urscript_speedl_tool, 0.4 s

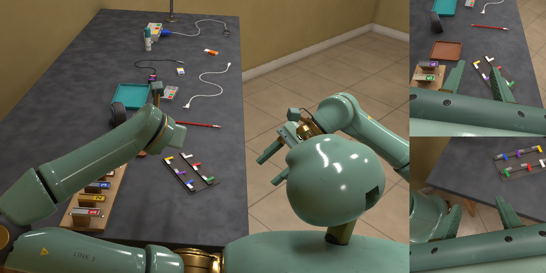R 177 602 733, -69 70 -19, -42 -17 89, 60. L -74 521 757, 4 59 81, 97 16 -16, 44. Camera 685, 2 57 82, 100 -4 0

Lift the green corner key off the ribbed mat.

speedl(in_tool([0.041, 0.123, 0.074, 0.26, -0.30, -0.15]), a=5) # right
rq_move(117) # right
speedl(in_tool([-0.001, -0.001, 0.000, 0.00, 0.00, 0.00]), a=5) # left
rq_move(154) # left
